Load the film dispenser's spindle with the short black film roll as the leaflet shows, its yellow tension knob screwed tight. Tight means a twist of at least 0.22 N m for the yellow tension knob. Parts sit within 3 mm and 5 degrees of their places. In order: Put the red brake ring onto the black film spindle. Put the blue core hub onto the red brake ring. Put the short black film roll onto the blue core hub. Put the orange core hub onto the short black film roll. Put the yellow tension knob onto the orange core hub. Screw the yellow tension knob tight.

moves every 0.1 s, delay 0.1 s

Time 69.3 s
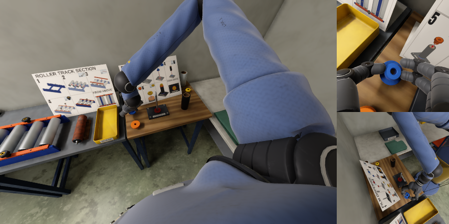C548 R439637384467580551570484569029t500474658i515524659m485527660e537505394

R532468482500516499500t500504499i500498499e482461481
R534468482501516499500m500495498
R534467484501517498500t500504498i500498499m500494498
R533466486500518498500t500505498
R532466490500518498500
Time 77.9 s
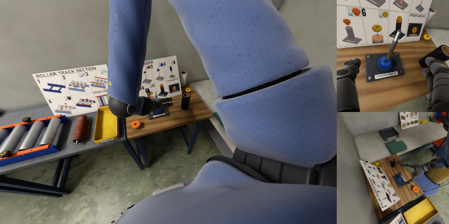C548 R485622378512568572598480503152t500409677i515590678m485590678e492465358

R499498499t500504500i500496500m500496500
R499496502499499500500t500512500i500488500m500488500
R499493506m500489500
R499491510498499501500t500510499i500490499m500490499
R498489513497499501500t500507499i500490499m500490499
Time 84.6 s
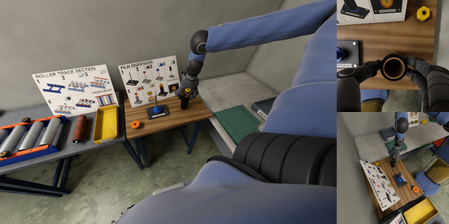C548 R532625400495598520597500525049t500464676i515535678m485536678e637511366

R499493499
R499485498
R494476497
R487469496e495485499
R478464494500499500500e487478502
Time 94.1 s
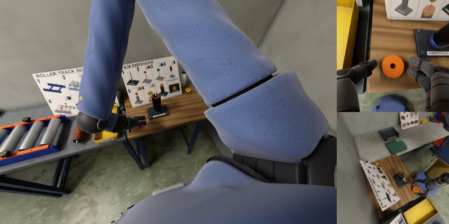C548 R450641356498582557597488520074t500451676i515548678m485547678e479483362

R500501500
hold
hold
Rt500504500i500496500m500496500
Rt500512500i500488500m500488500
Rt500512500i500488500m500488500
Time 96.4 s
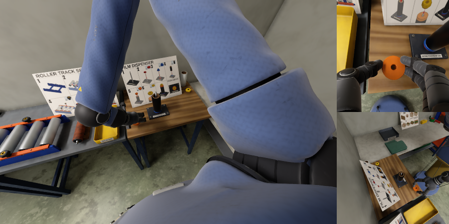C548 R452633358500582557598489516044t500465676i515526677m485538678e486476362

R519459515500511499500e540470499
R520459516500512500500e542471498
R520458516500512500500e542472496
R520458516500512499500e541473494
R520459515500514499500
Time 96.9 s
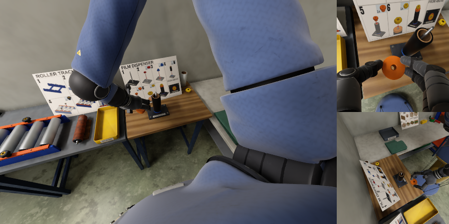C548 R462612366511582556599489497044t500465676i515526677m485538678e507459360

R520461515501514499500e534478490
R519465515501511499500e527471479
R517471514501508499500e522472477
R513479510500505500500e519483487
R510488507500503500500
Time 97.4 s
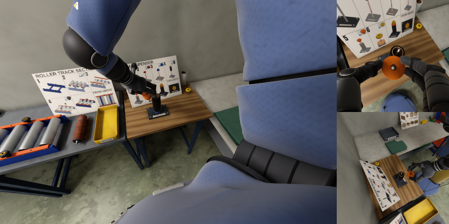C548 R473593375523582553596489476044t500465676i515526677m485538678e524444351

R506494504
hold
hold
hold
hold
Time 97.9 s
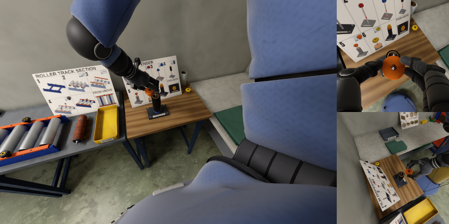C548 R476590377524582552596489474044t500465676i515526677m485538678e528442350

R504500507
R508501516
R511502522
R512502523
R509504518
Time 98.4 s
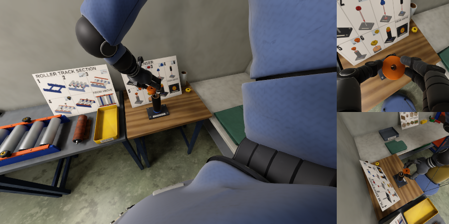C548 R479591383524582552596488474044t500465676i515526677m485538678e533443354

R506507511
R502509504
R500510500e493507506
R500512498
R499512498
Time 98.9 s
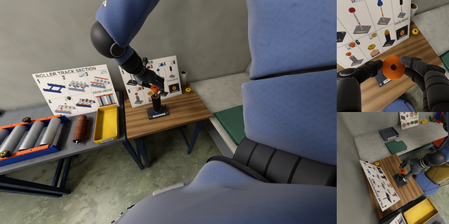C548 R482596389524582552596488474044t500465676i515526677m485538678e535447358

R500513499
R500514499
R499514498
R499513498
R499513498
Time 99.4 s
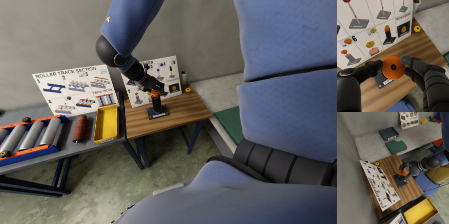C548 R482604389524582552596489474044t500465676i515526677m485538678e530452362

R500511498t500510498i500499500m500486497
R500506498
hold
Rt500509498i500500499
hold
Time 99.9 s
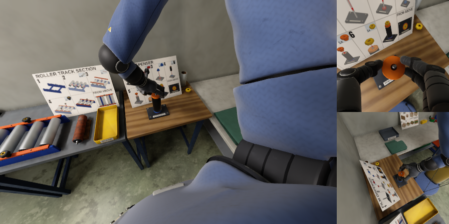C548 R482609389524582552596488474044t500465677i515526677m485538678e527455364

R500500499t500507498i500501500m500490498
Rt500502500i500500501m500497500
Rt500499500m500501500
Rt500498500i500502500m500502500
Rt500497500i500503500m500503500
Rt500496500i500505500m500504500
Rt500490500i500516501m500509500
Ri500515501m500506500
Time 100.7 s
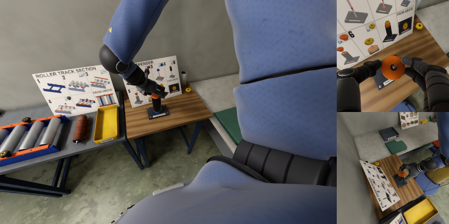C548 R483609389524582552596489474052t500461677i515530677m485541678e528456365

Rm500502500
Rt500498500i500505500
hold
hold
R499498499
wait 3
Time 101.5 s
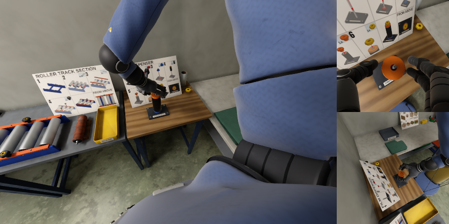C548 R482609389524582552596489474070t500453677i515545678m485546678e528456365

R498491493t500505500i500495500m500495500e500494494
R496482488
R496474487499499500500t500505500i500495500m500495500
R500470492499498500500t500505500i500496500m500495500
R512472507498496500500t500504499i500498500m500497499
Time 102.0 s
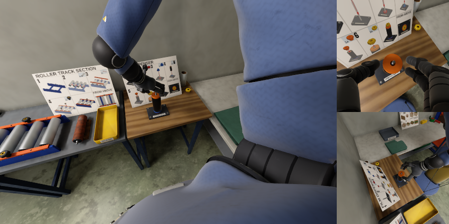C548 R481601386523582552596489475060t500458677i515540678m485541678e530450360

R524477521496494501500t500502500i500498500m500497500e564493501
R532485531494492502500t500504500i500497500m500497500e579502507
R535491534494491503500t500500501i500500501m500500501e582509507
R534494533493489502500i500499500m500499500e578510502
R532495532493488502500t500499500m500501500e577515500
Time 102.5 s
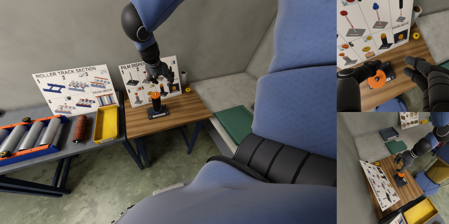C548 R496593399514588546599490489053t500462677i515538678m485538678e562448360

R532496531493488502500e574522501
R534497533493489502500e571528501
R536498535493489501500e568536504
R536499537493489501500e564543506
R537503537493489500500e557547507
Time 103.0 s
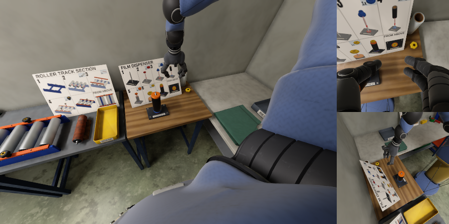C548 R514592418502594535599493513054t500461677i515537678m485538678e600460359

R536508537493488499500m500499500e550554511
R534513536492487499500e543562516
R533520534492487499500e534563517
R530528530492487498500e520552516
R527534527492486497500e504534515
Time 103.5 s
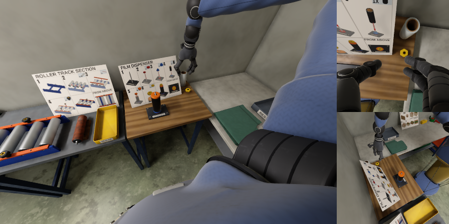C548 R533600437496598519593497536053t500461677i515537678m485537678e625488365

R521539523492486497500e493520515
R517543518493487497500e486516517
R513543514494488497500e487522518
R510540509495490497500e490532519
R506532505496493498500e494534516
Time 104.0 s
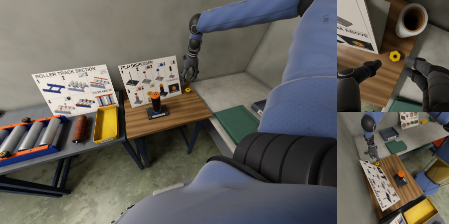C548 R543623448498600504581499558053t500461677i515537678m485537678e622501374

R503522502498495499500e496525511
R501512500499497499500e496513507
hold
hold
hold
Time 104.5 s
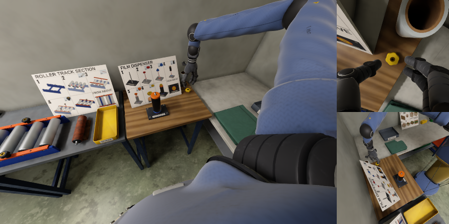C548 R545632449500600500577500563053t500461677i515537678m485537678e620511378

R500499499
hold
R499500499
R499508497
R500516496
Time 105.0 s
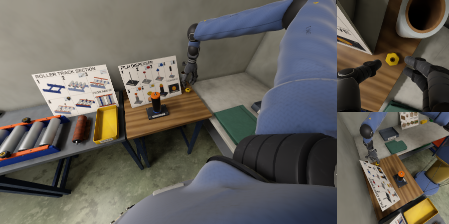C548 R545633449500600500578500563053t500461677i515537678m485537678e620511378

R501521496501501501500
R500522497501501501500e504520503
R501520497e503523504
R500515498e501518504
R499507499e499510503
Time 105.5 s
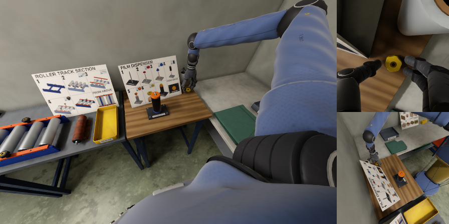C548 R545644448500600500578500562053t500461677i515537678m485537678e621519380

hold
hold
hold
Rt500505500i500496500m500495500
Rt500512500i500488500m500488500
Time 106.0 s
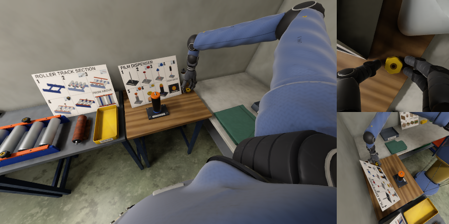C548 R545646448500600500578500562053t500462677i515537678m485537678e621521380

Rt500512500i500488500m500488500
Rt500501500i500498500m500498500
Rt500504498i500500499m500497498
Rt500509496i500496498m500493497
Rt500514495i500491497m500489497
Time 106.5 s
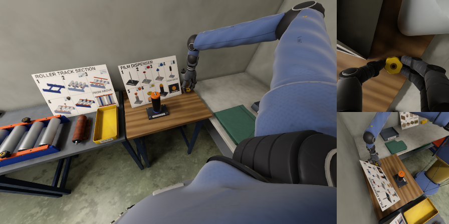C548 R545646448500600500578500562036t500470676i515529678m485529678e621521380

hold
Rt500512497i500491498m500489497
Rt500507498i500495499m500492498
hold
Rt500508498
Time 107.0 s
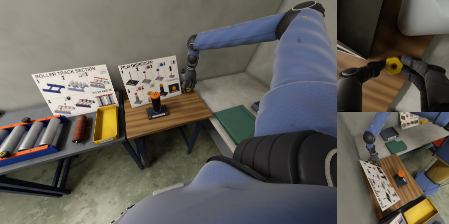C548 R545646448500600500578500562035t500471676i515528677m485529678e621521380

hold
R500497498
R500489498
R498481497
R494475490500498500500
R490472482500495500500
R486467474500493499500
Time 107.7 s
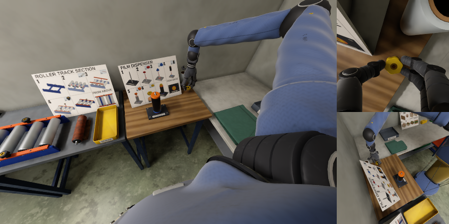C548 R544638445499600501577500564035t500471676i515528677m485529678e623518379

R482465469500492499500t500509498i500494499m500491498
R480463466499492500500t500511497i500493498m500490497e501482494
R481463465499492500500t500512496i500492498m500489497
R480463466499491500500
R479464465499491499500t500513496i500491498m500488497
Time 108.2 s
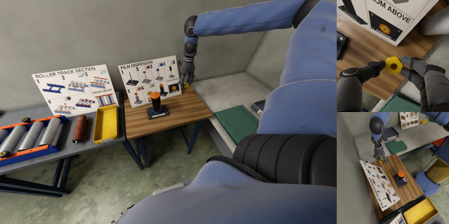C548 R534620429499600501566499575034t500472676i515528677m485529678e625510375

R476466466499491499500
R473468465499491500500e487473497
R469471465498490500500e482466497
R466473465499490500500e479472500
R463478466499491500500e477480504
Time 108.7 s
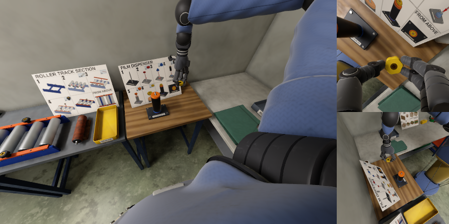C548 R520603411500600501552499585034t500472676i515527677m485529678e620497373

R461482467499491500500e473483506
R459487468499490500500e470485508
R458490470499490500500e468487509
R461493473499492500500e469490509
R466495477499493500500e473493508
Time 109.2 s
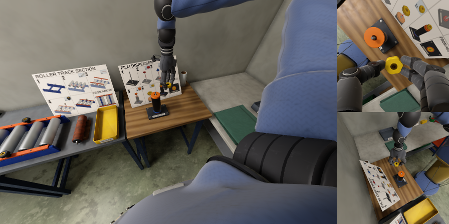C548 R499596395501600501537499593034t500472676i515527677m485529678e604486376

R475497484499495501500e481496505
R483498489499497501500t500510498i500493498m500490498
R492499494t500511497i500491498m500489498
Rt500508498i500494498m500492498
hold
